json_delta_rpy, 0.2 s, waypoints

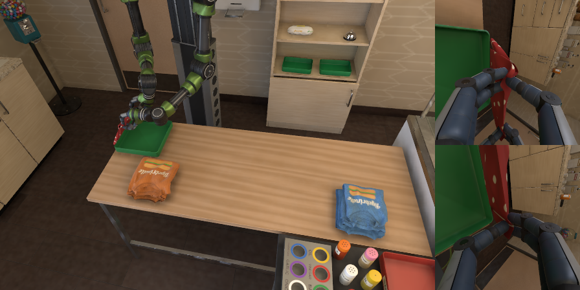R 377 -117 162, 21 -76 -61, 16 -59 79, 0, tips 0 -6 141, 12 8 144, -12 9 144. L 506 -82 162, 22 -76 -62, 16 -60 79, 0, tips 0 6 141, 12 -8 144, -12 -8 144. Base. Camera 1249 950 1190, -58 -36 -73, -47 88 -6

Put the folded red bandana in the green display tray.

{"right": {"position": {"x": -9.5, "y": 32.0, "z": -18.4}, "rotation": {"roll": 0.2, "pitch": 0.1, "yaw": 0.0}, "thumb": {"thumb_x": 0.0, "thumb_y": 19.7, "thumb_z": -11.6}, "index": {"index_x": 0.0, "index_y": -17.9, "index_z": -9.7}, "middle": {"middle_x": 0.0, "middle_y": -17.5, "middle_z": -8.3}}, "left": {"position": {"x": -9.1, "y": 32.1, "z": -18.9}, "rotation": {"roll": 0.0, "pitch": 0.1, "yaw": 0.0}, "thumb": {"thumb_x": 0.0, "thumb_y": -20.1, "thumb_z": -12.0}, "index": {"index_x": 0.0, "index_y": 18.6, "index_z": -9.3}, "middle": {"middle_x": 0.0, "middle_y": 17.4, "middle_z": -8.3}}, "base": {"forward": 0.1, "left": -0.2, "turn_left": 0.0}}
